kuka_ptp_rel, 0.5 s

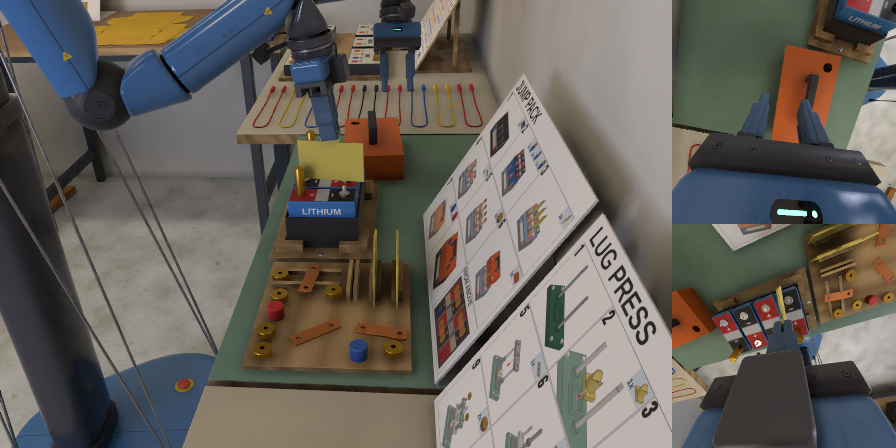R joints -16 11 109 -5 -112 28, 497 -114 200, 15 -4 -99, -24 -97 1, 2. L joints 9 37 57 24 -98 81, 636 218 160, -2 -41 -91, -100 4 0, 40. Torso joints 843. Base. Camera 513 -1028 570, -1 86 -51, 100 -1 -4

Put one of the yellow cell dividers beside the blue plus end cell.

R: PTP_REL {A1 -1.54, A2 -2.03, A3 0.66, A4 0.68, A5 1.55, A6 -5.12}
R: GRIP(0.4)
L: PTP_REL {A1 0.04, A2 -0.04, A3 0.08, A4 0.02, A5 -0.04, A6 -0.03}
